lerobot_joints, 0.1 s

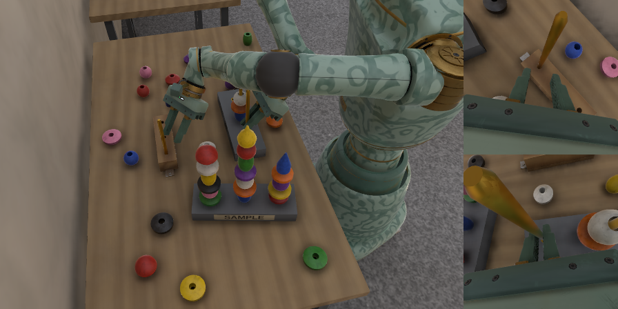R joints 116 -8 -121 111 73 -81 144, 452 91 97, 62 17 -77, 25 -97 -2, 9. L joints 106 0 -123 66 98 -94 147, 654 107 85, 44 47 -77, 72 -69 -1, 34. Torso joints 246. Base. Camera 530 777 826, -3 -62 -78, -100 6 0
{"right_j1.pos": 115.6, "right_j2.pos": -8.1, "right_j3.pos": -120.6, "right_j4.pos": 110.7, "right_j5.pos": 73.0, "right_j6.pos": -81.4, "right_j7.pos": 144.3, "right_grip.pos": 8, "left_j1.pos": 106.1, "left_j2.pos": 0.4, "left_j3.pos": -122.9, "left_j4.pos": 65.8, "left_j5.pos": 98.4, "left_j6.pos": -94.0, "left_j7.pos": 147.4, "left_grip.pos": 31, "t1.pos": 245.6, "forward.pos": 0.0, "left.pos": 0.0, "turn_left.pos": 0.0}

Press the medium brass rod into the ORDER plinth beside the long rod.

{"right_j1.pos": 115.7, "right_j2.pos": -8.1, "right_j3.pos": -120.7, "right_j4.pos": 110.7, "right_j5.pos": 73.0, "right_j6.pos": -81.3, "right_j7.pos": 144.2, "right_grip.pos": 0, "left_j1.pos": 106.0, "left_j2.pos": 0.4, "left_j3.pos": -122.9, "left_j4.pos": 65.6, "left_j5.pos": 98.4, "left_j6.pos": -93.9, "left_j7.pos": 147.3, "left_grip.pos": 31, "t1.pos": 246.0, "forward.pos": 0.0, "left.pos": 0.0, "turn_left.pos": 0.0}
